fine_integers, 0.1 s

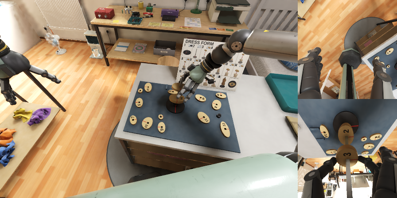R 526 -271 189, 16 50 -85, -95 31 1, 52, tips 0 -36 145, 23 85 142, 0 34 147, -23 84 142. L 495 343 333, 1 1 -100, 40 -92 0, 126, tips 0 76 145, 23 -74 147, 0 -74 147, -23 -74 147. Base. Camera 98 -15 681, 60 -11 -79, -19 -98 0
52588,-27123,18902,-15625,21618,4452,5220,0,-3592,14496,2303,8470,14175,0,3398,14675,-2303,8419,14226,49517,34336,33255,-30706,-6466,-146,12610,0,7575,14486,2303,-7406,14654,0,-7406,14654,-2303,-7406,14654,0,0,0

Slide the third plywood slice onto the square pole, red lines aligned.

52567,-27254,14928,-15417,21289,4744,3724,0,-3092,14410,2303,8557,14123,0,2567,14567,-2303,8538,14162,49520,34334,33252,-30708,-6467,-143,12610,0,7575,14486,2303,-7406,14654,0,-7406,14654,-2303,-7406,14654,-6,-3,-2
